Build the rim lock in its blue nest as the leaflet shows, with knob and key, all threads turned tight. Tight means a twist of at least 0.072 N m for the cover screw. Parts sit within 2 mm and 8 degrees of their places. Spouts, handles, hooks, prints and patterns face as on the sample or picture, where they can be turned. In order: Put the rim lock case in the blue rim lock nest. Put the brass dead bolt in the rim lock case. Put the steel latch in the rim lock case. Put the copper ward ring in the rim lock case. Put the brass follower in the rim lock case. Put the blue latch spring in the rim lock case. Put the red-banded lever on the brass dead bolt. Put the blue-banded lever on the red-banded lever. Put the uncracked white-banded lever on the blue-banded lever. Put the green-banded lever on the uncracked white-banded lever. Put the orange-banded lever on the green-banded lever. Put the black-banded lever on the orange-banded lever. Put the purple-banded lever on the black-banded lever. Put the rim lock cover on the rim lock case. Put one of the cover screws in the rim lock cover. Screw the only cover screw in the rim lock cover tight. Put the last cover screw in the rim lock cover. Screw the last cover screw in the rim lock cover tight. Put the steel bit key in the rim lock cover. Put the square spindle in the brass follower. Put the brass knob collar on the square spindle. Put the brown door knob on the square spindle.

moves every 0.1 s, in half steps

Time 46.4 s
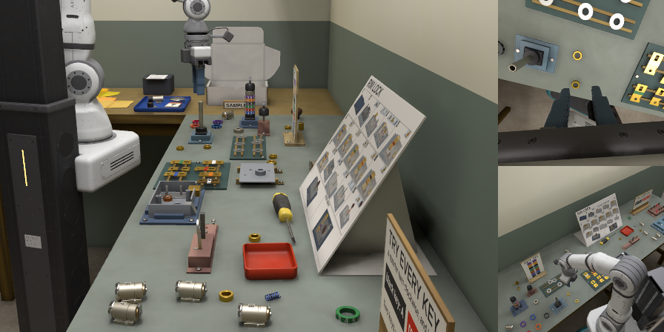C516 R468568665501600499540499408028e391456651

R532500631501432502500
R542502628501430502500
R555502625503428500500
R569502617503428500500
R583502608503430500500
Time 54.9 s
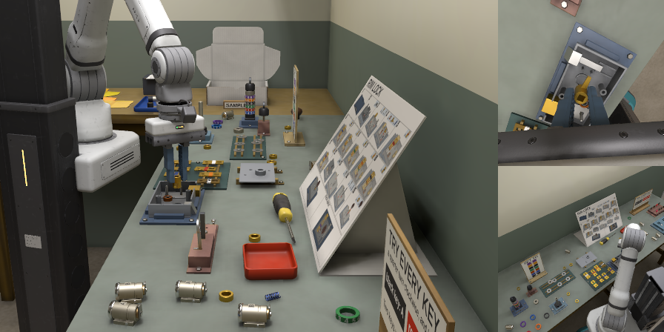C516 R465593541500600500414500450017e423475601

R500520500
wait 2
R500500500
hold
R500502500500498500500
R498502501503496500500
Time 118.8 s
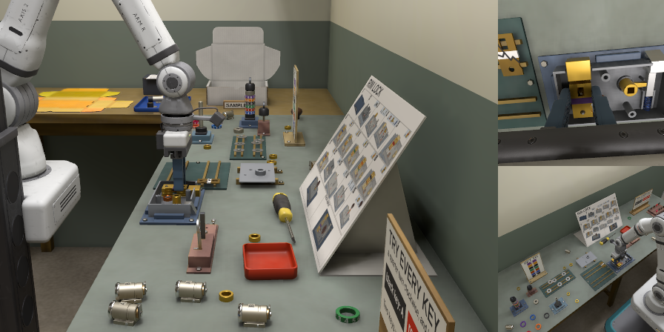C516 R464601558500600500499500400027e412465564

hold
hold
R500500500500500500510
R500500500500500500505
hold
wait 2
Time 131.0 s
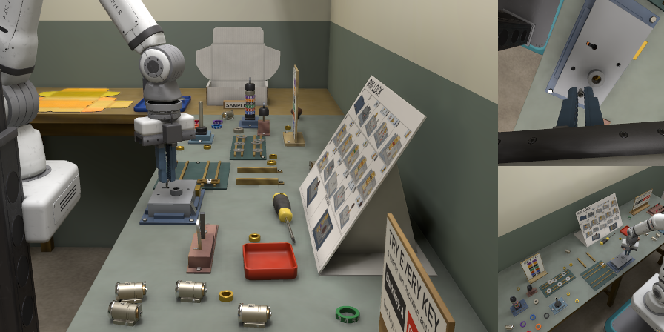C516 R459591538500600499581500559008e401461558

R472518523500452500500
R486522511501476502500
R495516504
R498506501500498500500
hold
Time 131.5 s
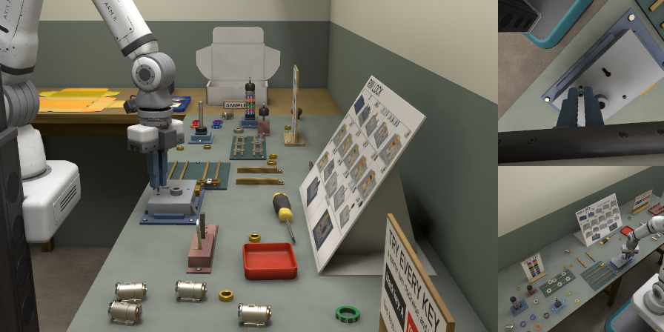C516 R455595541500600500565500576008e401462558

hold
hold
hold
R502500499
R502504499
R500508500
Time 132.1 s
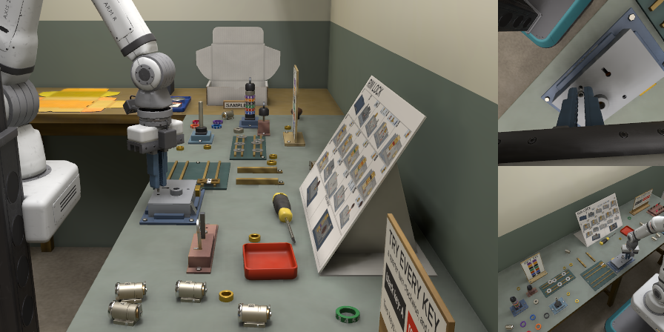C516 R455595541500600500565500576008e401462558

R500512500
R500512500
R500512500
R500510500
R500508500
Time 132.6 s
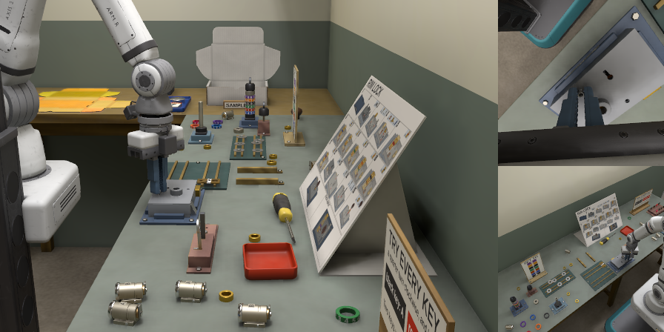C516 R455598541500600500565501576009e404463557

R500506500502500499500
hold
hold
R500502500500548500500
R500502500500596500500
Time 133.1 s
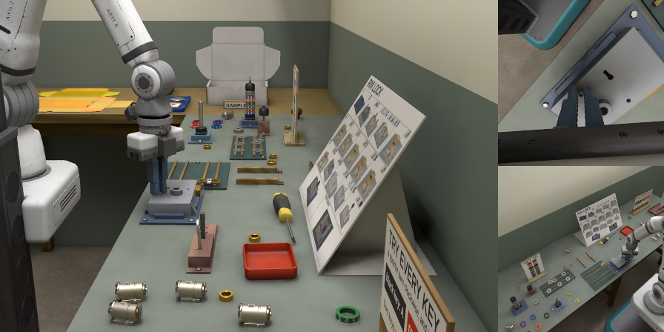C516 R455598541500600500574500567008e404463557

R498502501500618500500
R498502501500620500500
R498502501501620502500
R498502501501620502500
R498502501501620502500
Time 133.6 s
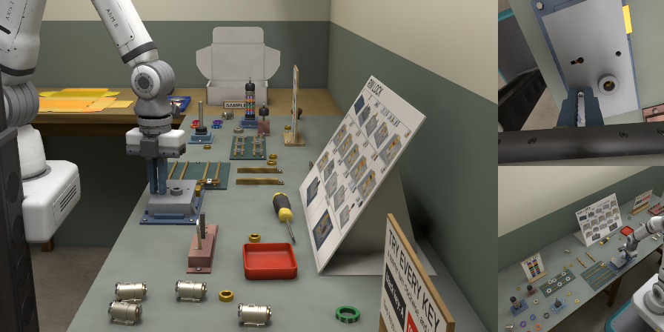C516 R455598541500600500594500467008e404463557

R500502503500620500500
R501502502500622500500
R501502502501622502500
R501500502501620502500
R501500502500620500500
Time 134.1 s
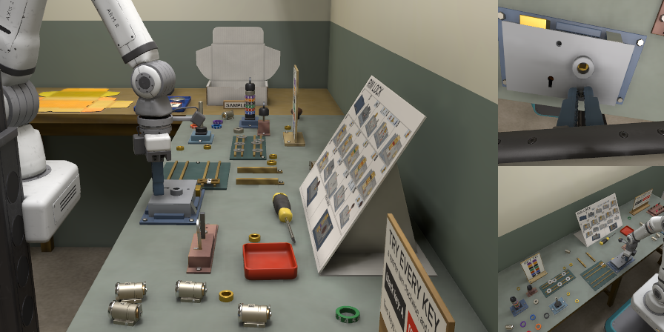C516 R455598541500600500514500401008e405463557

R501500502500620500500
R501500502502620499500
R501500502502620499500
R501500502500620500500
R501500502500620500500
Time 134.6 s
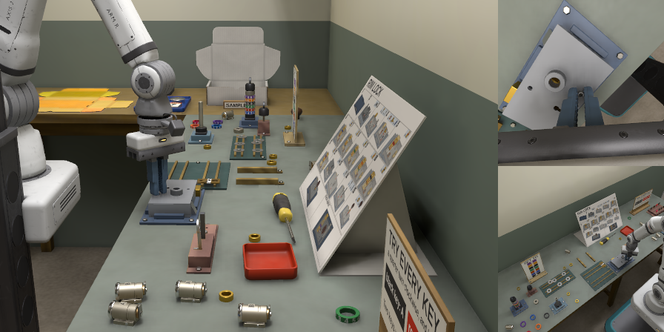C516 R455598541500600500419500442008e405463557

R502500499500620500500
R502500499500618500500
R502500499500618500500
R502500499500620500500
R502500499500620500500
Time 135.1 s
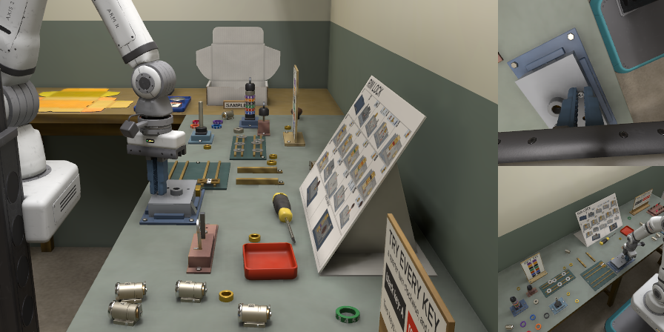C516 R455599541500600500411500545008e405463557

R500500500499618498500
R500500500499618498500
R500500500500620500500
R500500500500612500510
R500500500500570500505
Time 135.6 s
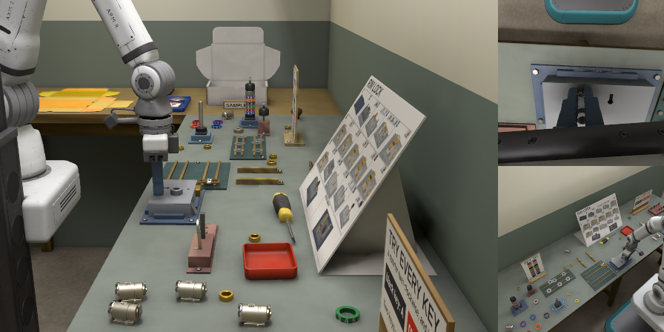C516 R455599541500600500497500600008e404463557

R500500500500526500500
hold
hold
hold
hold
hold
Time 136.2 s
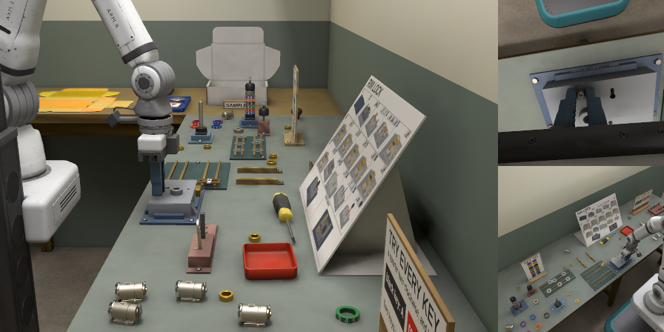C516 R455599541500600500508500600013e404463557

R500500500500450500500
R500500500500400500500
R500500500500380500500
R500500500500378500500
R500500500500378500500
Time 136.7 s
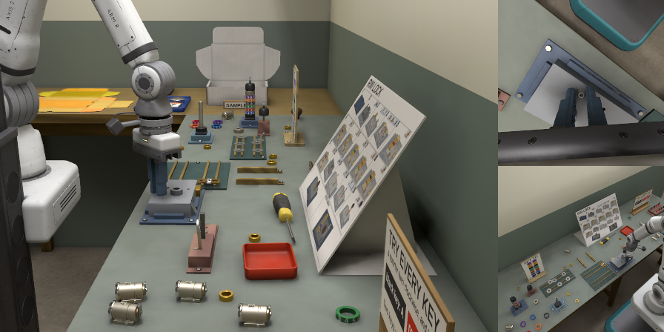C516 R455599541500600500435500576013e405463557

R500500500500378500500
R500500500500378500500
R500500500500376500500
R500500500500376500500
R500498500500378500500
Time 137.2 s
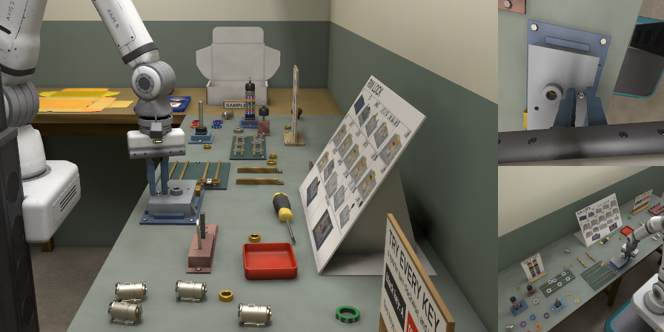C516 R455599541500600500407500463013e405463557

R500498500500378500500
R500500500500378500500
R500500500500378500500
R500500500500378500500
R500500500500376500500
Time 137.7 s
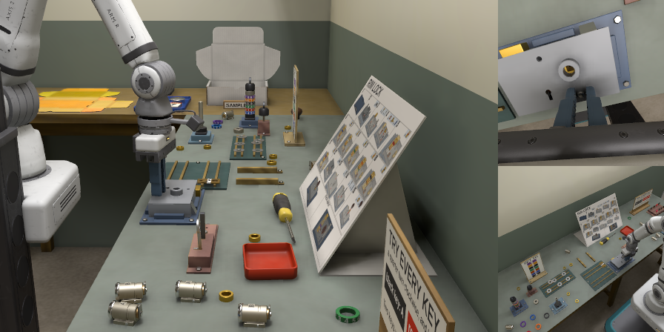C516 R455599541500600500492500400013e405463557

R500500500500376500500
R500500500500378500500
R498500501500378500500
R498500501500378500500
R500500500500378500500
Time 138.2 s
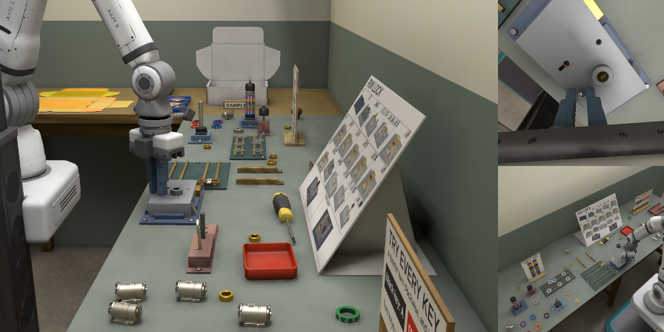C516 R455599541500600500580500440013e405463557

R500500500500378500500
R500500500500376500500
R500500500500376500500
R500500500502378499500
R501500502502378499500
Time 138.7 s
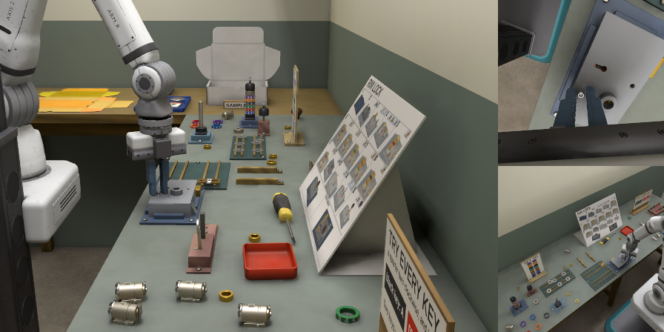C516 R455599541500600501583500556013e405463557

R500500500499386498487
R500500500499426498500
R500500500500472500500
hold
hold
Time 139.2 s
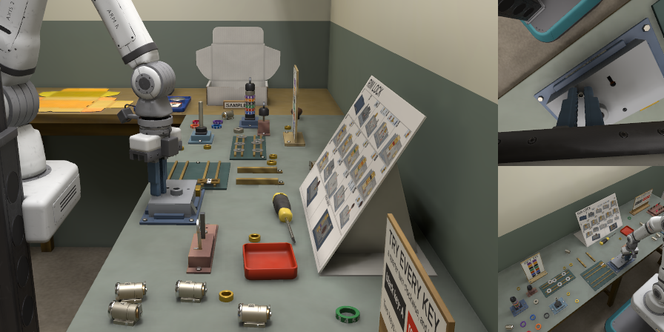C516 R455599541500600500551500586008e405463557

hold
R500500500500550500500
R500500500500600500500
R500500500500622500500
R500500500500622500500
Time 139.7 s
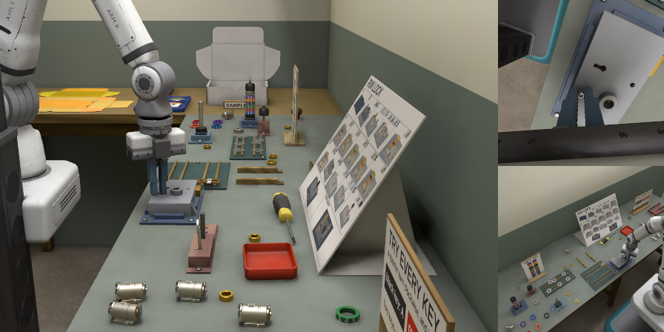C516 R455599541500600500594500534008e405463557

R500500500500622500500
R500500500500622500500
R500498500500622500500
R500498500500622500500
R500498500500622500500
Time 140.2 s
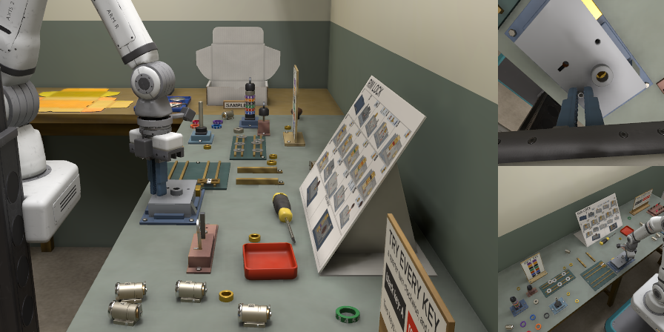C516 R455599541500600500572500430008e405463557

R500498500500624500500
R500498500500624500500
R500498500500622500500
R500498500500622500500
R500498500500622500500
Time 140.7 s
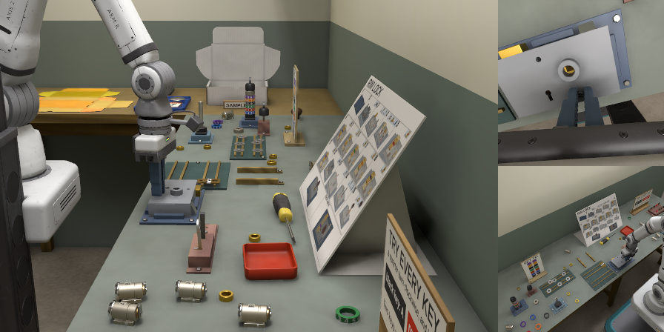C516 R455599541500600500468500405008e405463557

R500498500500622500500
R500498500502624499500
R500498500502624499500
R500498500500622500500
R500498500500622500500
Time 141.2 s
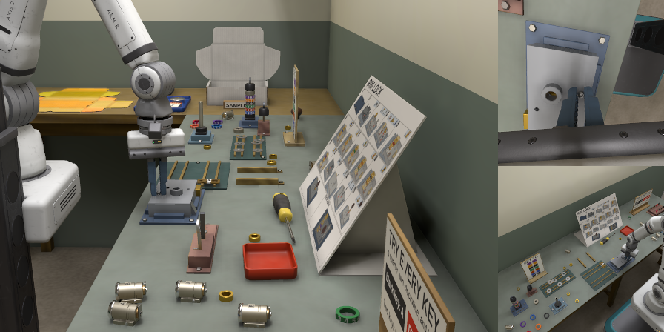C516 R455599541500600500403500476008e405463557

R500498500500622500500
R500498500500622500500
R500498500500622500500
R500498500500624500500
R500498500500624500500
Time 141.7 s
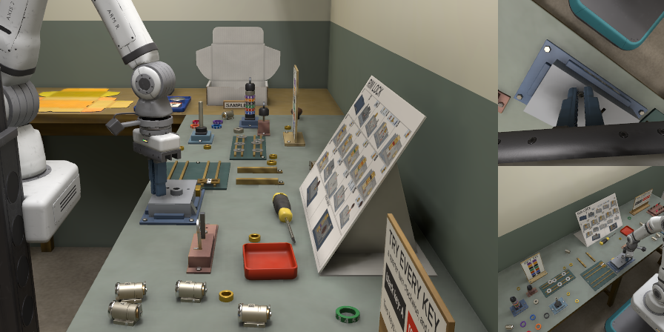C516 R455599541500600500445500584008e405463557

R500498500500622500500
R500498500500614500510
R500498500500574500505
hold
R500500500500504500500
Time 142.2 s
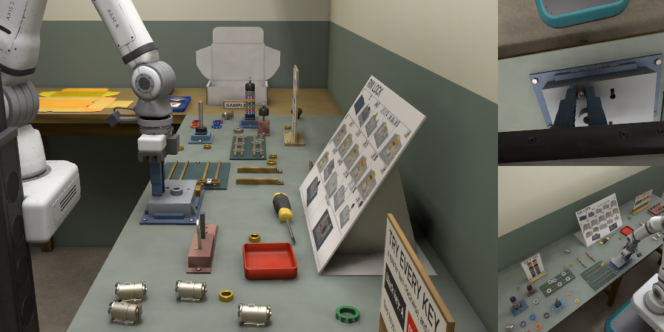C516 R455599541500600500509500600013e405463557

hold
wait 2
R500500500500450500500
R500500500500400500500
R500500500500380500500
R498500501500378500500
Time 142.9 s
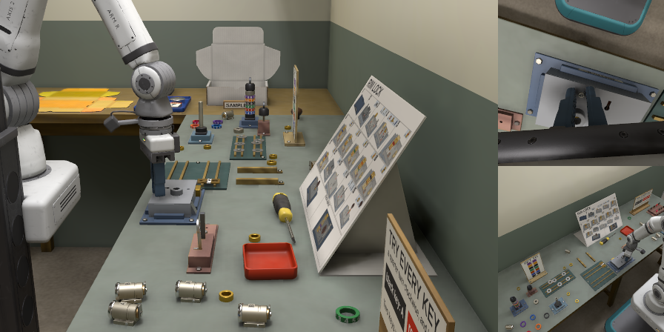C516 R455599541500600500453500588013e405463557

R498500501500376500500
R500498500500376500500
R500498500500378500500
R500500500500378500500
R500500500500378500500
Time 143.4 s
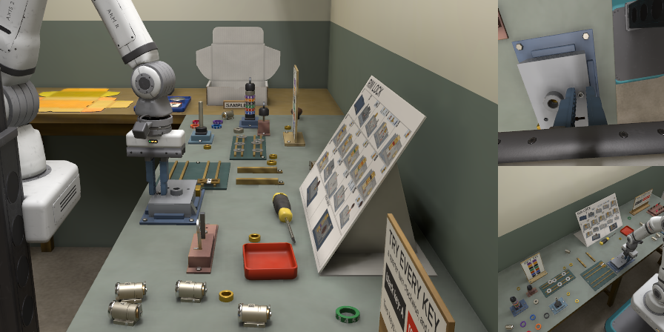C516 R455599541500600500400500496013e405463557

R500500500500378500500
R500500500500378500500
R500500500500378500500
R500500500500376500500
R500500500500376500500
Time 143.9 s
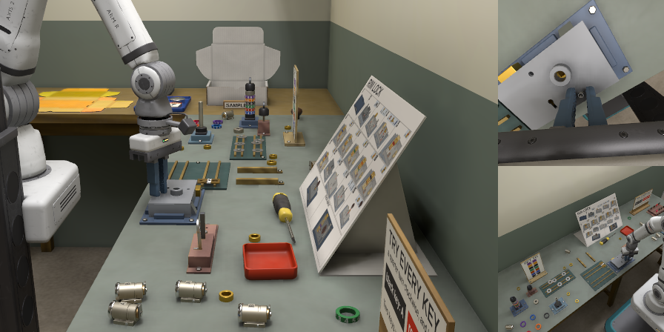C516 R455599541500600500460500408013e405463557

R500500500500378500500
R500500500500378500500
R500498500500378500500
R500498500500378500500
R500500500500376500500
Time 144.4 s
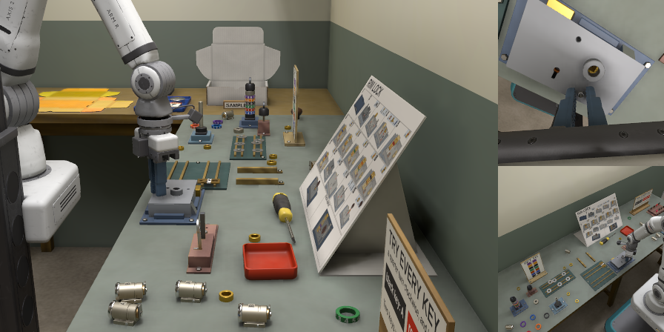C516 R455599541500600500565500424013e405463557

R500500500500376500500
R500500500500378500500
R500500500499378498500
R500500500499378498500
R500500500500378500500
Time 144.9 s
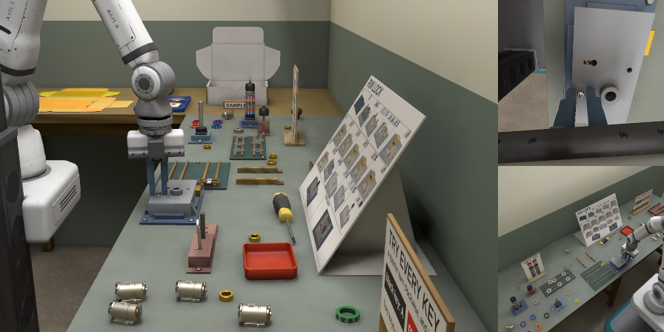C516 R455599541500600500597500526013e405463557

R500500500500378500500
R500500500500386500487
R498498501500426500500
hold
R501500502500496500500
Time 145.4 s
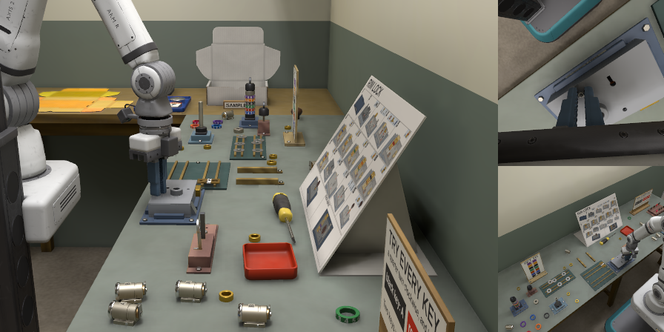C516 R455599541500600500551500586009e405463557

hold
hold
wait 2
R500500500500550500500
R500500500500600500500
R500500500500620500500
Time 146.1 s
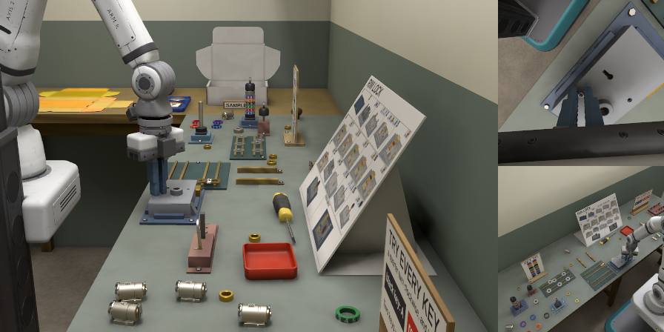C516 R455599541500600500578500563008e405463557

R500500500500622500500
R500500500500622500500
R500500500500622500500
R500500500500622500500
R500500500500624500500
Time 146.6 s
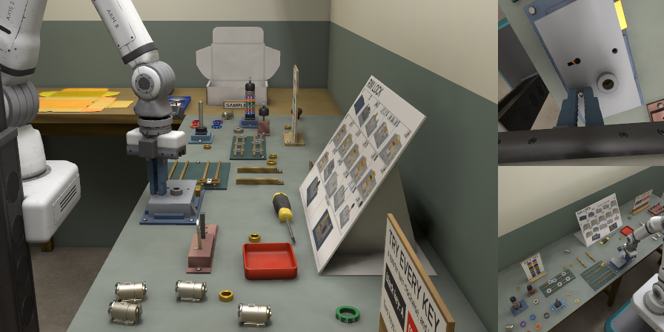C516 R455599541500600500595500469008e405463557

R500500500500624500500
R500500500500622500500
R500500500500622500500
R500500500500622500500
R500500500500622500500
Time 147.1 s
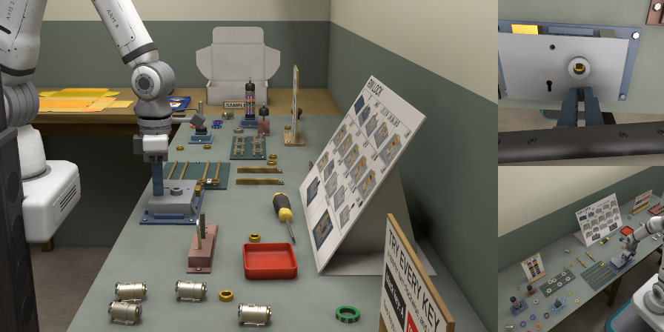C516 R455599541500600500513500401008e405463557

R500500500500622500500
R500500500500624500500
R500500500500624500500
R500500500502622499500
R500500500502622499500
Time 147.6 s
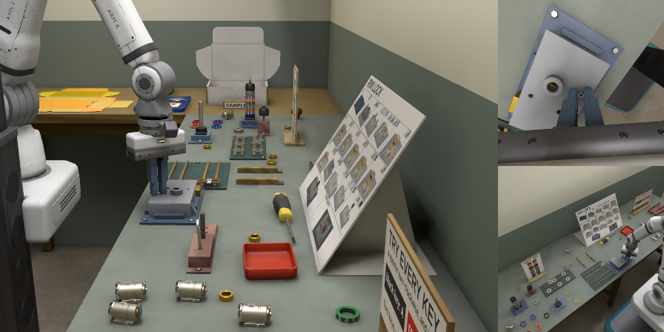C516 R455599541500600500411500455008e405463557

R500500500500622500500
R500500500500622500500
R500500500500624500500
R500500500500624500500
R500500500500622500500
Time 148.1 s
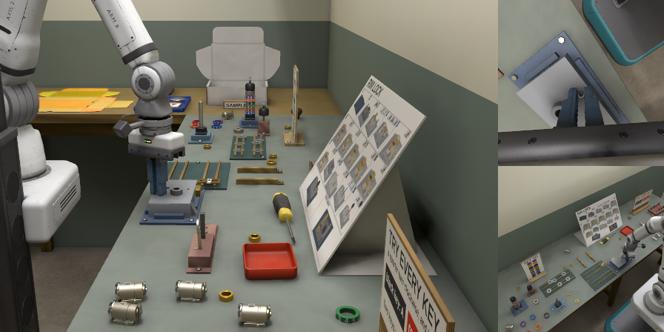C516 R455599541500600500415500552008e405463557

R500500500500622500500
R500500500500622500500
R500500500500614500510
R500500500500574500505
hold
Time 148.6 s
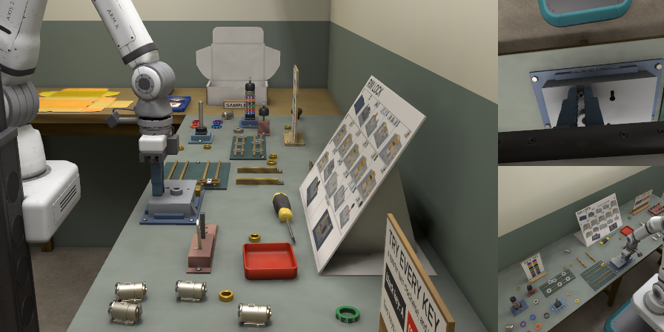C516 R455599541500600500503500600008e405463557

R500500500500504500500
hold
hold
R500500500500450500500
R500500500500400500500
R501500502500380500500
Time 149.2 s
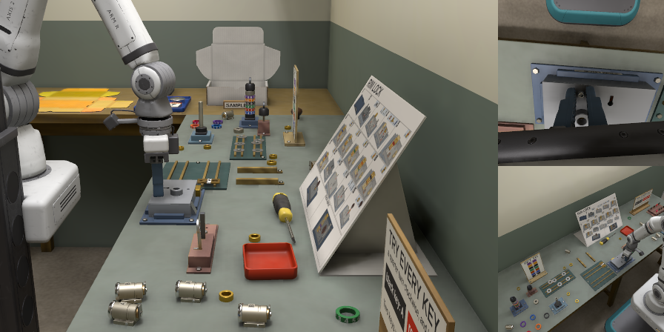C516 R455599541500600500484500599013e405463557

R501498502500378500500
R500498500500378500500
R500500500500378500500
R500500500500376500500
R500500500500376500500
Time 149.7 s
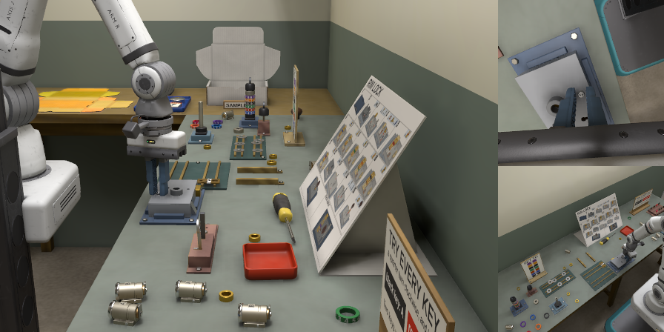C516 R455599541500600500404500530013e405463557

R500500500500378500500
R500500500500378500500
R500500500500378500500
R500500500500378500500
R500500500500378500500
